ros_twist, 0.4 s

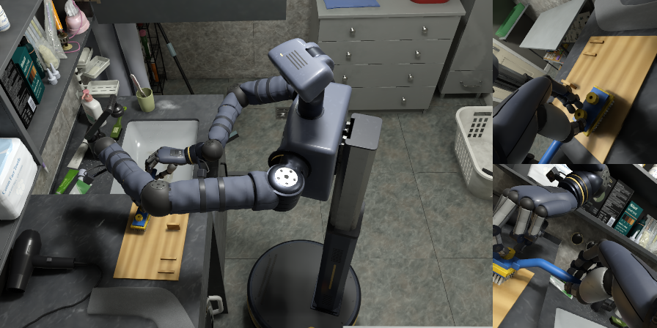R 534 145 1096, 57 32 -76, 75 18 64, 11, tips 15 33 125, 22 59 125, 4 59 125, -13 57 122, -28 56 110. L 521 266 1090, 0 -1 -100, 95 -31 0, 16, tips 17 -32 124, 24 -63 126, 6 -62 124, -10 -42 60, -21 -40 55. Base. Camera -105 979 2323, 22 -60 -77, -95 -30 -3

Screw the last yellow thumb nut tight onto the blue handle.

right_twist: {linear: {x: 0.000, y: 0.000, z: 0.000}, angular: {x: 0.00, y: 0.00, z: 0.00}}
right_gripper: {position: 0.000}
right_thumb: {thumb_x: 0.000, thumb_y: 0.000, thumb_z: 0.000}
right_index: {index_x: 0.000, index_y: 0.000, index_z: 0.000}
right_middle: {middle_x: 0.000, middle_y: 0.000, middle_z: 0.000}
right_ring: {ring_x: 0.000, ring_y: 0.000, ring_z: 0.000}
right_little: {little_x: 0.000, little_y: 0.000, little_z: 0.000}
left_twist: {linear: {x: -0.001, y: 0.000, z: 0.007}, angular: {x: -0.01, y: 0.00, z: 0.50}}
left_gripper: {position: 0.020}
left_thumb: {thumb_x: 0.001, thumb_y: 0.003, thumb_z: 0.000}
left_index: {index_x: 0.000, index_y: -0.008, index_z: -0.002}
left_middle: {middle_x: 0.000, middle_y: 0.004, middle_z: 0.000}
left_ring: {ring_x: 0.000, ring_y: 0.000, ring_z: 0.003}
left_little: {little_x: 0.000, little_y: 0.000, little_z: 0.000}
cmd_vel: {linear: {x: 0.000, y: 0.000}, angular: {z: 0.000}}
